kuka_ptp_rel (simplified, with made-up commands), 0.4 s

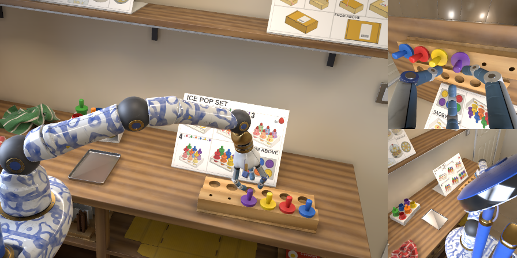R joints 71 61 20 47 -20 56 -121, 376 -636 135, 15 -28 -95, 43 88 -20, 44, tips 0 -30 146, 26 15 146, -26 15 147. Torso joints 583. Base. Camera -800 -649 957, 86 17 -48, 23 -97 8

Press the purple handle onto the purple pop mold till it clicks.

PTP_REL {A1 0.18, A2 0.92, A3 -0.41, A4 2.03, A5 -0.25, A6 -2.89, A7 0.43}
GRIP(35.0)
SET_thumb({thumb_x 0.0, thumb_y 4.1, thumb_z 0.0})
SET_index({index_x -3.8, index_y -1.4, index_z 0.0})
SET_middle({middle_x 4.1, middle_y -3.1, middle_z 0.1})
